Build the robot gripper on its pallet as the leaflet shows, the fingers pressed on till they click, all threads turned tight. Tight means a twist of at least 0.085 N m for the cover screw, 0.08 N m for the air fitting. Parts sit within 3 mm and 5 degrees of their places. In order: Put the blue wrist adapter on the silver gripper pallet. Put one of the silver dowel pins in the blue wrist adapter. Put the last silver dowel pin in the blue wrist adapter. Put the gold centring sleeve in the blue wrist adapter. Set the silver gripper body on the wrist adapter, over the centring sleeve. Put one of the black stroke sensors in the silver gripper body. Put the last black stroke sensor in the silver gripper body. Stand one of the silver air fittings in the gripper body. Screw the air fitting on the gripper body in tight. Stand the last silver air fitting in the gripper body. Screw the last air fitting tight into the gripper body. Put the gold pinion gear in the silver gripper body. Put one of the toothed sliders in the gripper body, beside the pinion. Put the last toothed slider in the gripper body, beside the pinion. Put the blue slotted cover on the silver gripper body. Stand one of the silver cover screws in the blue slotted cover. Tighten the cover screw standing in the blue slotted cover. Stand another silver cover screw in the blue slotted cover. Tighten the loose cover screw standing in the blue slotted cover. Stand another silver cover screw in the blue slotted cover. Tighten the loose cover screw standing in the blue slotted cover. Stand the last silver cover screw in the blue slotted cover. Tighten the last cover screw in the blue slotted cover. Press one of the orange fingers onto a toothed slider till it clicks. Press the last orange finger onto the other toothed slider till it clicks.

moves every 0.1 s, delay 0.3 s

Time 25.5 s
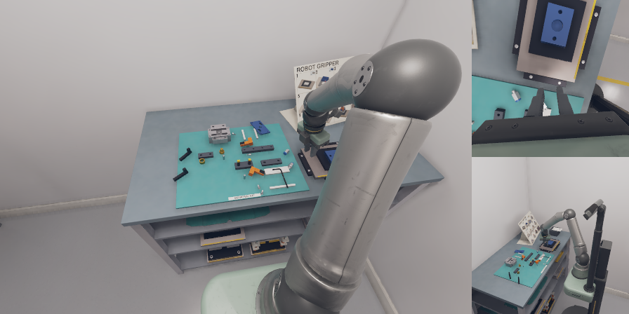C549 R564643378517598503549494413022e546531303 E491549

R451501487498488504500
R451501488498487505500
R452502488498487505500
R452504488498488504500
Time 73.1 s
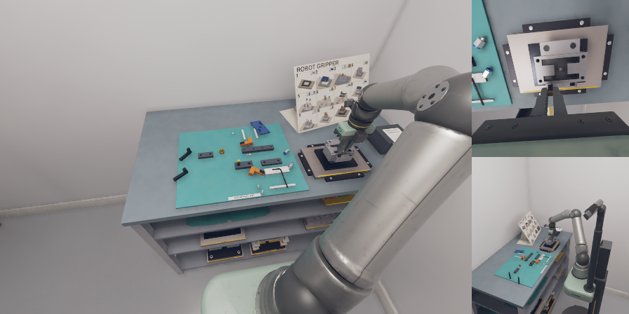C549 R598640377499600499599501515009e573540302 E491549

hold
R500501500
R500503500
R500506500
R500508500
R500508500
R500507500
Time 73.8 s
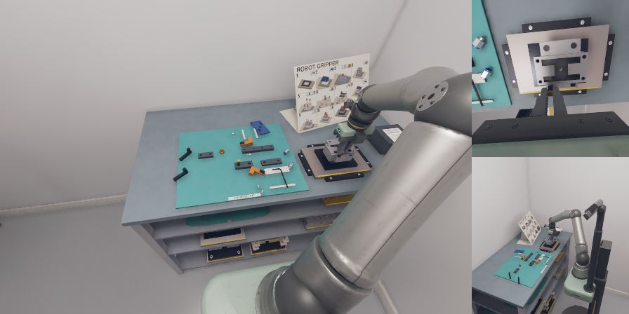C549 R598642377499600499599501515009e573540303 E491549

R500505500
hold
hold
R500502500500500500510
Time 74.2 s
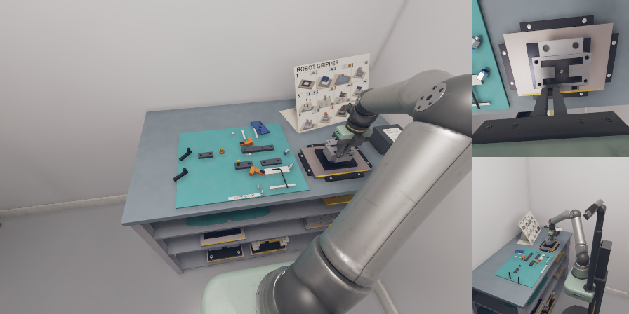C549 R599645377499600499599501515009e574541304 E491549

R500502500500500500507
R500501500
R499500500
R499495500
R499485500
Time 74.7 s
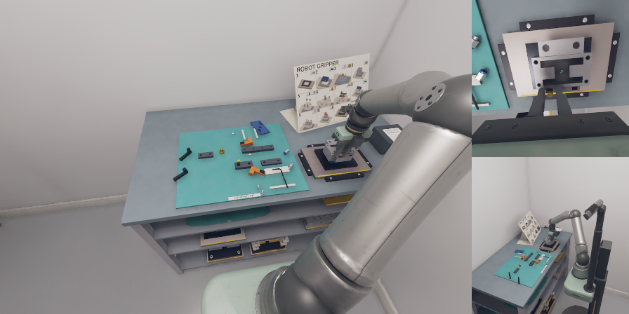C549 R599645377499600499599501515016e574541304 E491549

R491479500e494492492
R476480500
R462485500
R452491500
